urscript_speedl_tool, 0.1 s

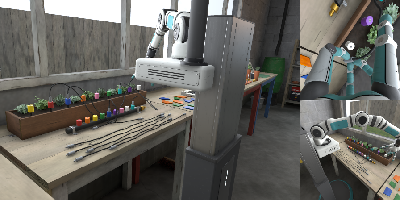R -50 278 1594, -31 94 -15, -59 -6 81, 10, tips 0 -13 132, 100 -33 140, 8 11 132, -7 11 133, -91 -29 145. Base. Camera 455, 1 25 97, 100 -5 0

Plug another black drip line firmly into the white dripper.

speedl(in_tool([0.050, -0.003, 0.014, -0.18, 0.54, 0.40]), a=5)
rq_move(255)
set_thumb([0.000, -0.013, 0.010])
set_index([0.000, 0.000, 0.000])
set_middle([0.000, 0.000, 0.000])
set_ring([0.000, 0.000, 0.000])
set_little([0.000, 0.000, 0.000])
set_base([0.000, 0.000, 0.00])
